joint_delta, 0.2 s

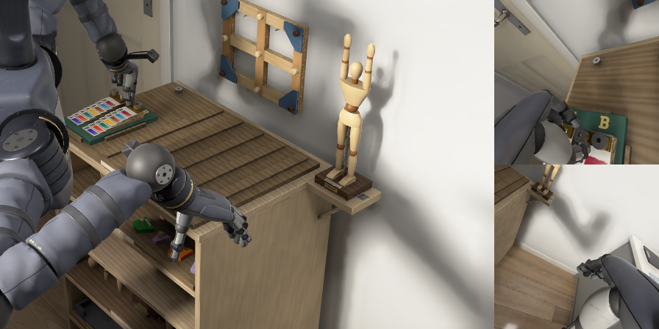R joints 107 108 -82 137 -83 74 -168, 341 -360 257, 0 0 -100, 94 34 0, 96, tips 15 -12 123, 21 106 124, 4 106 125, -13 107 122, -28 104 102. L joints -11 128 -42 130 39 -46 143, 308 545 78, 1 0 -100, -33 -94 0, 14, tips 16 -26 124, 15 -66 125, 6 -45 64, -10 -41 58, -22 -41 52. Torso joints 643. Base. Camera 126 -1453 1109, 21 82 -53, 97 -23 4

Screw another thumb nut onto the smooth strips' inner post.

R500502500501501500499500 L479497537496565460515499t500500500i500499500m500502504r500500503l501502502 B500500500
